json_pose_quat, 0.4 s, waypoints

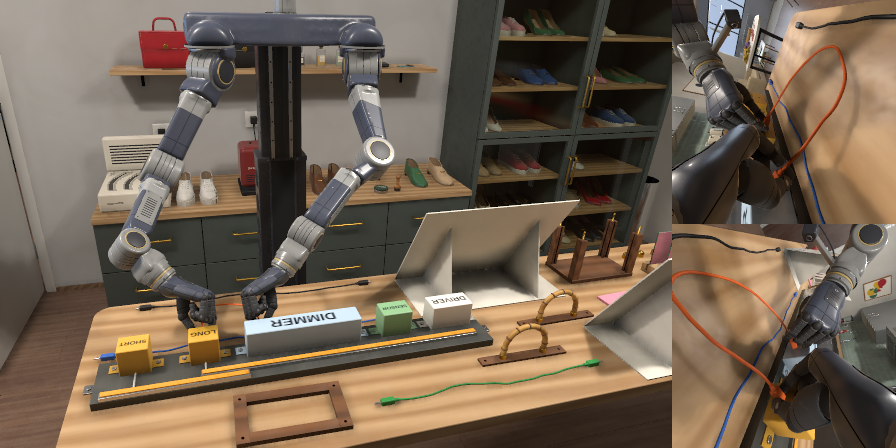R 573 -289 48, 50 8 -87, -1 100 8, 0, tips 17 39 123, 16 59 125, 6 45 62, -10 43 56, -22 42 51. L 557 -165 34, 51 -6 -86, 0 100 -6, 0, tips 11 -41 122, 19 -44 121, 6 -45 63, -10 -43 56, -22 -42 51. Base. Camera 1484 -261 704, -88 25 -41, 27 96 3
{"right": {"position": [0.573, -0.289, 0.048], "rotation": [0.256, 0.007, 0.966, 0.041], "gripper": 0.000, "thumb": [0.017, 0.039, 0.123], "index": [0.016, 0.059, 0.125], "middle": [0.006, 0.045, 0.062], "ring": [-0.010, 0.043, 0.056], "little": [-0.022, 0.042, 0.051]}, "left": {"position": [0.557, -0.165, 0.034], "rotation": [0.266, -0.007, 0.964, -0.031], "gripper": 0.000, "thumb": [0.011, -0.041, 0.122], "index": [0.019, -0.044, 0.121], "middle": [0.006, -0.045, 0.063], "ring": [-0.010, -0.043, 0.056], "little": [-0.022, -0.042, 0.051]}, "base": [0.000, 0.000, 0.000]}

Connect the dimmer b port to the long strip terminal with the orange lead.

{"right": {"position": [0.571, -0.291, 0.047], "rotation": [0.256, 0.012, 0.966, 0.040], "gripper": 0.001, "thumb": [0.017, 0.038, 0.123], "index": [0.016, 0.060, 0.125], "ring": [-0.011, 0.043, 0.056], "little": [-0.022, 0.042, 0.052]}, "left": {"position": [0.555, -0.165, 0.036], "rotation": [0.266, -0.008, 0.963, -0.030], "thumb": [0.017, -0.048, 0.120], "index": [0.019, -0.043, 0.120], "middle": [0.006, -0.044, 0.068], "ring": [-0.010, -0.041, 0.062], "little": [-0.021, -0.040, 0.056]}, "base": [0.001, 0.000, 0.002]}
